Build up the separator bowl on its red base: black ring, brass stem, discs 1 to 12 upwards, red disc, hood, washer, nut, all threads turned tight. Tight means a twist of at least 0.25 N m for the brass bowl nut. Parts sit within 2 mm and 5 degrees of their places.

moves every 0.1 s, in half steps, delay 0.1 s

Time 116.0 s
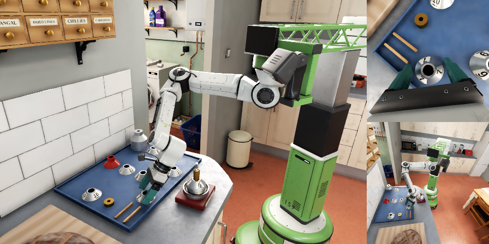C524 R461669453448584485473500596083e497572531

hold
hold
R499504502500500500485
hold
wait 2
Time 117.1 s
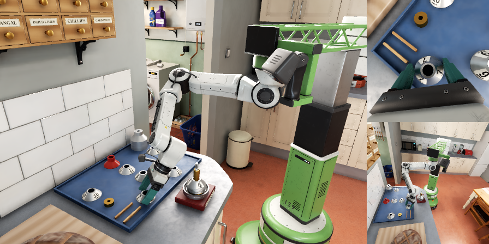C524 R461669454447584485472500596073e497573531

R518426502500508500500
R537410504501514498500
R557406507501520498500e511434502
R570414509500524500500e510438492
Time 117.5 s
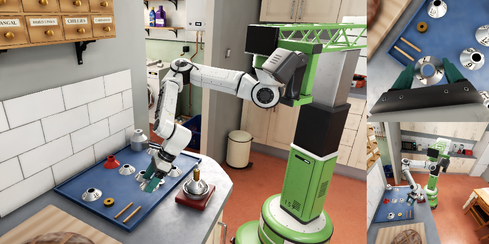C524 R468651455447584490482500598073e499559532

R577418508500526500500
R580420508500528500500
R584426510500530500500
R589436509503532499500
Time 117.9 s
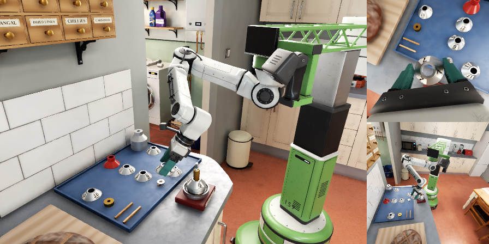C524 R483636456445584499499501600073e500551530

R600454510503536499500e485490448
R604478511500536500500e478508437
R591514510500532500500
R568542507500524500500
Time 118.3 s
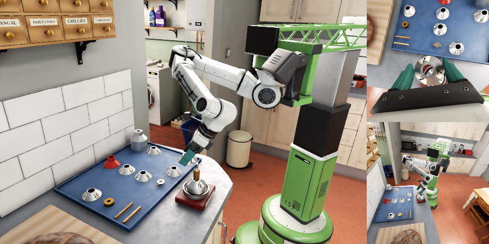C524 R503628459447584512523501597073e498547520

R538556503501514498500
R516552501
R503532499
R500510500500500500500
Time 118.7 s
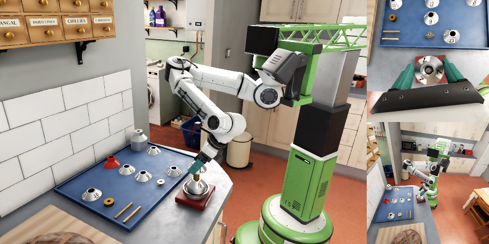C524 R510639459448584518532500595073e494557509

hold
hold
R503512499
R503524499
R500540500
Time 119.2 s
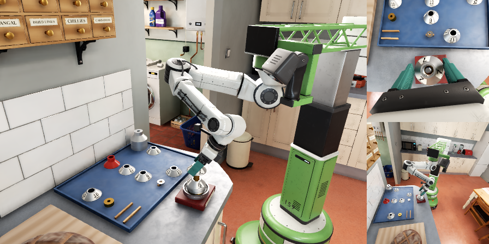C524 R511641459449584518532500595073e493560508

R500550500
R500548500
R500538500
R500528500
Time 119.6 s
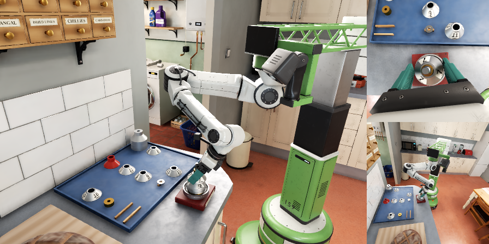C524 R510650459449584518532500595073e492566506

R500518500500500500510
R500508500
hold
hold
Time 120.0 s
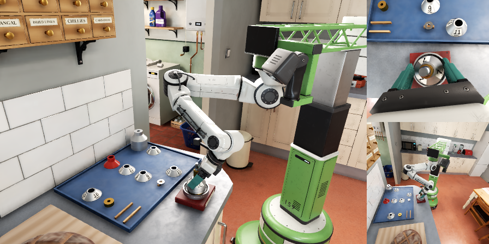C524 R510654459448584518532500595073e492570505

hold
hold
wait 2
R500476500
R499450502
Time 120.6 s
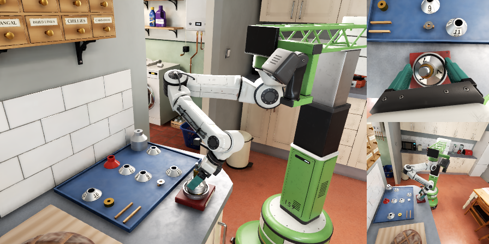C524 R510654459448584518532500595083e492570505

R494422510500498500500e511430531
R487412525500496500500e519414559
R469434554500490500500e535420599
R453470579500486500500
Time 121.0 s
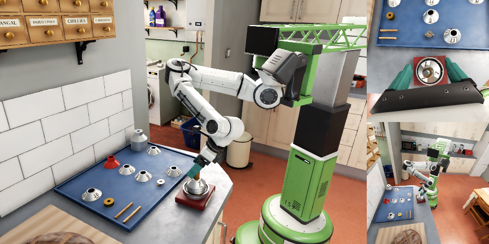C524 R509640462448584517531500595083e494557512

R444500593500484500500
R443516594500482500500
R443524594500482500500e583506646
R444526593500482500500e590512632
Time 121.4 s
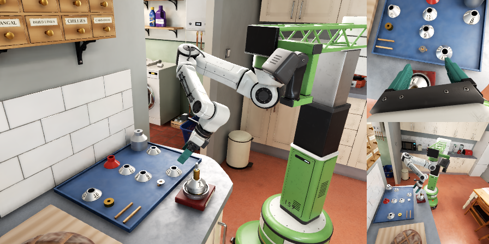C524 R498638480447584511519500598083e507547542

R444526593499482502500e595502612
R444526593499482502500e598512599
R445526595500484500500e593512582
R445526595500484500500e578496556
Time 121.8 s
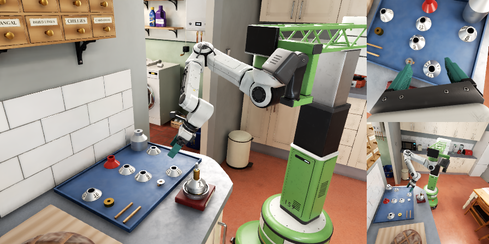C524 R486643500446584503506500600083e526549567

R444524593500482500500e568498542
R444526593500482500500e562510541
R444528593500482500500e542506524
R445526591500482500500e532510520
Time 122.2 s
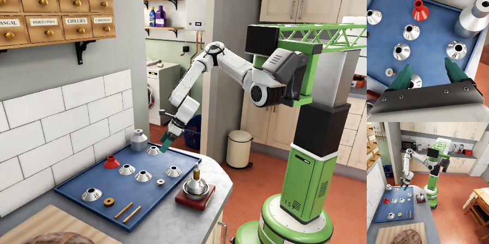C524 R474649520446584497494500600083e542550578

R445524591500482500500e530528524
R450526587499484502500e518528516
R462532564499488502500
R478534536501492503500
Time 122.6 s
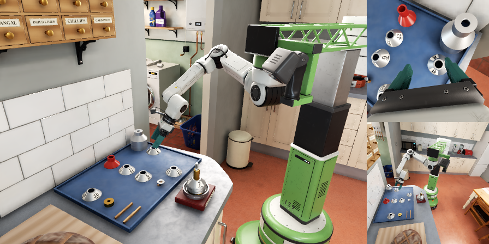C524 R462655539447584490482500598083e547554581

R492522514
R498506503500498500500
hold
hold
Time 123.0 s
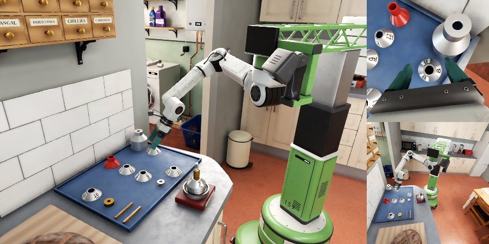C524 R459660544447584488478500598083e546558582

R501516498
R501530498
R501536498
R500534500
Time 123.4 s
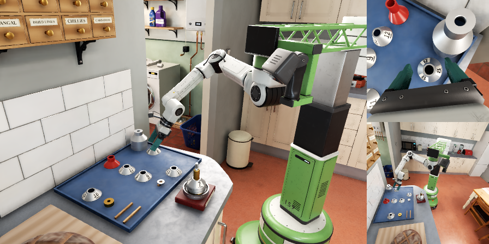C524 R459663544447584488478500597083e546561582

R500528500
R500522500
R502512501
hold
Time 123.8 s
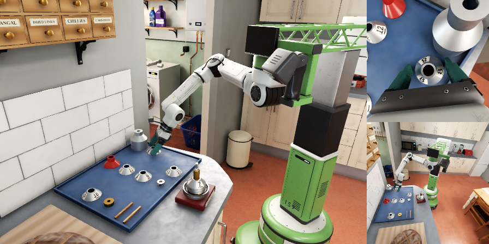C524 R459669544447584488478500597083e544566582

R502504501501500498485
hold
hold
hold
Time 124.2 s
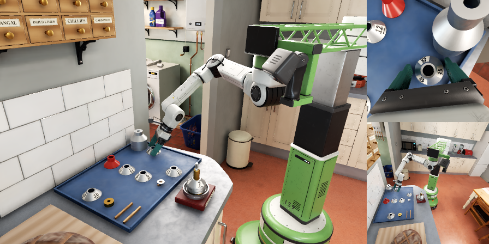C524 R459670544447584488478500597083e544566582

hold
hold
hold
hold
R503492499500500500494
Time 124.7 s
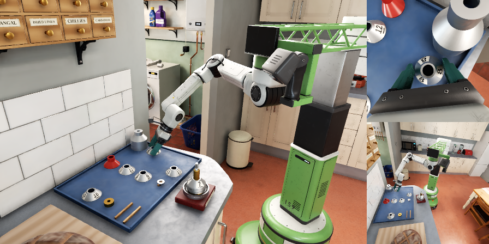C524 R459670544447584488478500597073e544566582

R501472498
R506446487500502500500
R518428467500506500500
R535432444500510500500
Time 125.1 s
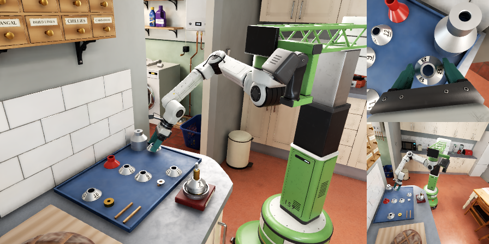C524 R460662542447584489479500598073e546561582

R546446427500514500500
R549458418500516500500e500496500
R549460415500516500500e487500494
R550460413500516500500e474502489
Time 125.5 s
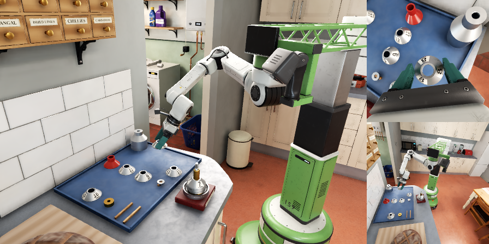C524 R470650526446584494489500599073e548556582

R551462414500516500500e465504485
R550460416500516500500e450504474
R550462416499516497500e439502466
R551462414499516497500e423500450
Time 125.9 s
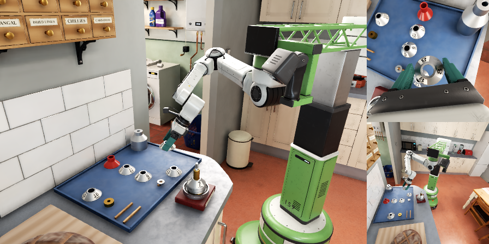C524 R481642508445584500501500600073e541556579

R551460414500516500500e413500436
R551462414500516500500e407500423
R550462416500516500500
R553464415500518500500
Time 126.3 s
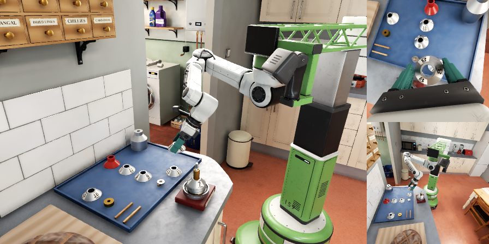C524 R492634490446584507512500599073e523556566

R554468414500518500500
R553478411501516498500e413486349
R553488411501516498500e428476332
R548508419500516500500e446484341
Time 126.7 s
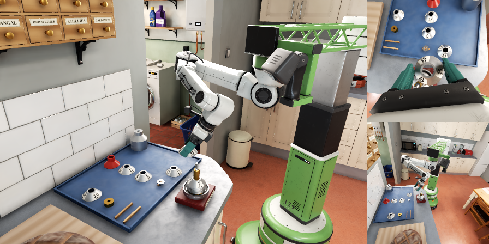C524 R505628469448584514526500597073e499554530

R538536436500512500500e463500366
R523552460500506500500e478520406
R512554481e485534455
R503540495498502499500e491530487
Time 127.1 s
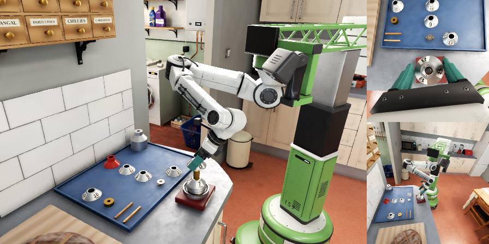C524 R510636459448584518532499595073e494555511

hold
R502502501
hold
hold
